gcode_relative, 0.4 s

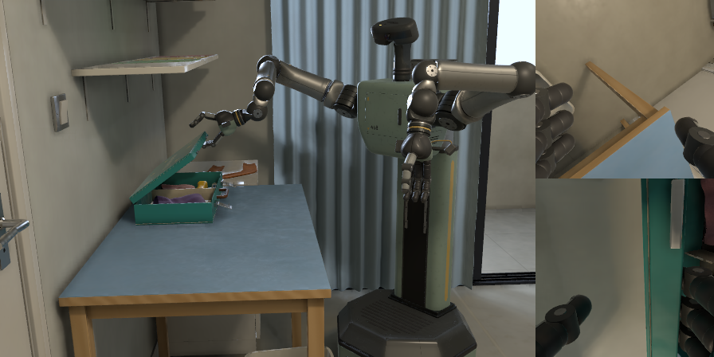R 660 -440 1026, 74 -59 -33, -26 21 -94, 53, tips 0 -36 144, 23 35 146, 0 34 147, -23 34 147. L 601 457 970, 40 18 -90, 84 32 44, 81, tips 0 50 145, 23 -49 147, 0 -49 146, -23 -49 147. Base. Camera 1736 1293 1352, -61 -76 -24, -77 63 -3

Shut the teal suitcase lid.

T1 G91 G1 X-11.2 Y8.9 Z-27.1 A3.5 B4.4 C0.1 S52.0
T1 M100 (index) 0.0 -1.4 0.6
T1 M100 (middle) 0.0 0.1 1.0
T2 G91 G1 X0.0 Y0.0 Z0.0 A0.0 B0.0 C0.0 S82.4
